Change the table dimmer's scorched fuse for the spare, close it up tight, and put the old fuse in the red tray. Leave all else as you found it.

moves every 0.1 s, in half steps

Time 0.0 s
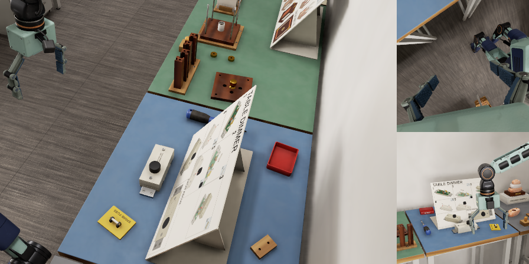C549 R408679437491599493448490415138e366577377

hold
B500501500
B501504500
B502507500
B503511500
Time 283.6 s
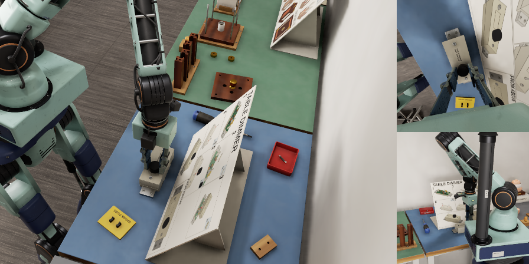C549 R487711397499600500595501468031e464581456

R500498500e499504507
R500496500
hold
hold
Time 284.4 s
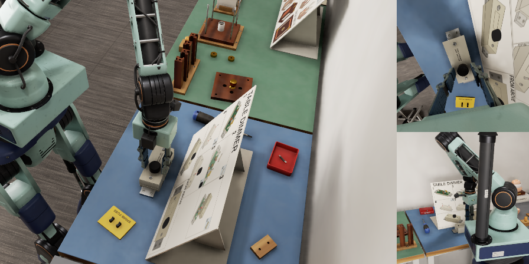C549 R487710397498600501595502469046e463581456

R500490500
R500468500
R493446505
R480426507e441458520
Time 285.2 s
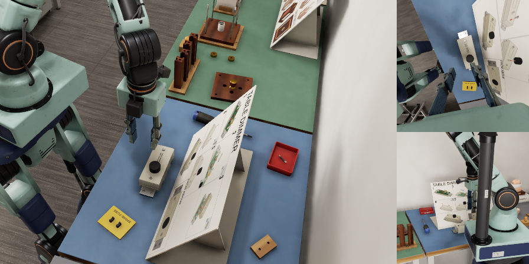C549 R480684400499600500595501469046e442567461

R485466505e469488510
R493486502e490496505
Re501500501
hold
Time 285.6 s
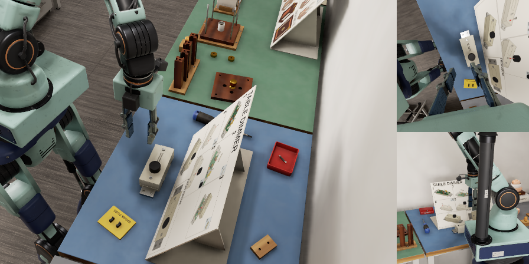C549 R478681400498600500595502468046e438565462

hold
hold
hold
hold
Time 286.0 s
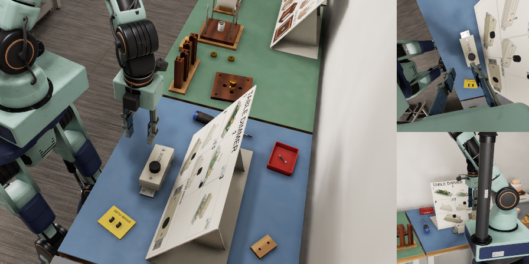C549 R478681400498600500595502469046e438565462

hold
hold
hold
hold
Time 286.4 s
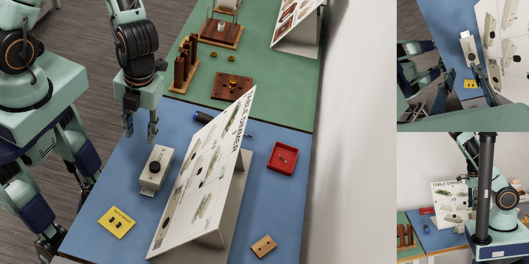C549 R478681400498600500595502469046e438565462

done
